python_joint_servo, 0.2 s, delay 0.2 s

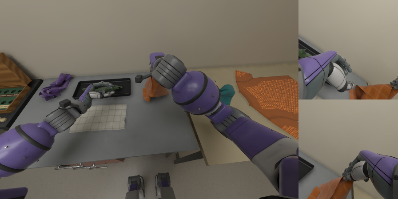R joints 60 24 -46 127 -1 -94 50, 521 -59 1032, 40 0 -91, 91 0 40, 0, tips 17 42 126, 24 49 125, 6 49 127, -10 43 55. L joints 21 59 -27 118 2 -8 130, 480 153 970, 33 -91 -26, -94 -35 0, 26, tips 15 -26 124, 24 -67 125, 6 -67 125, -10 -40 66. Torso joints 464. Base. Head -5 55. Camera 143 -6 1341, 57 -5 -82, -9 -100 0
right.servo_j([1.046, 0.415, -0.807, 2.211, -0.022, -1.641, 0.880])
right.gripper.move(0.000)
right.move_thumb(0.017, 0.042, 0.126)
right.move_index(0.024, 0.049, 0.125)
right.move_middle(0.006, 0.049, 0.127)
right.move_ring(-0.010, 0.043, 0.055)
left.servo_j([0.372, 1.032, -0.477, 2.055, 0.027, -0.137, 2.270])
left.gripper.move(0.026)
left.move_thumb(0.015, -0.026, 0.124)
left.move_index(0.024, -0.067, 0.125)
left.move_middle(0.006, -0.067, 0.125)
left.move_ring(-0.010, -0.040, 0.066)
torso.move(0.464)
base.move(0.000, 0.000, 0.000)
head.move(-0.086, 0.958)

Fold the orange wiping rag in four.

right.servo_j([1.230, 0.540, -1.011, 2.213, 0.085, -1.635, 1.099])
right.move_thumb(0.019, 0.075, 0.110)
right.move_index(0.019, 0.033, 0.118)
right.move_middle(0.004, 0.033, 0.117)
right.move_ring(-0.010, 0.042, 0.056)
left.servo_j([0.389, 1.050, -0.503, 2.057, -0.100, -0.138, 2.411])
left.move_middle(0.006, -0.068, 0.125)
